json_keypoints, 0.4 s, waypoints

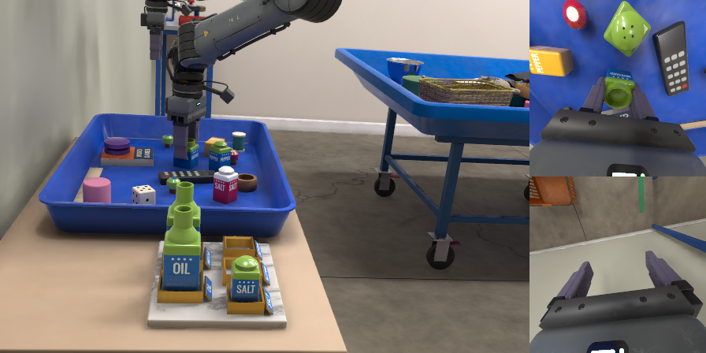R 350 -469 167, 0 0 -100, 0 100 0, 94. L 242 94 42, 0 0 -100, 41 91 0, 43. Base. Camera 220 1375 441, -12 -94 -33, -99 10 8
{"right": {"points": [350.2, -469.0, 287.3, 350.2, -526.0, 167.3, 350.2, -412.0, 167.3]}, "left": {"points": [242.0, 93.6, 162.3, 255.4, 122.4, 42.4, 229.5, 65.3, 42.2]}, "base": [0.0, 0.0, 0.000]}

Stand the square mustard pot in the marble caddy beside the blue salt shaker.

{"right": {"points": [349.9, -469.1, 286.7, 349.9, -526.1, 166.7, 349.9, -412.1, 166.7]}, "left": {"points": [242.2, 93.8, 212.3, 253.4, 118.0, 92.4, 231.5, 69.7, 92.3]}, "base": [0.1, 0.0, 0.000]}
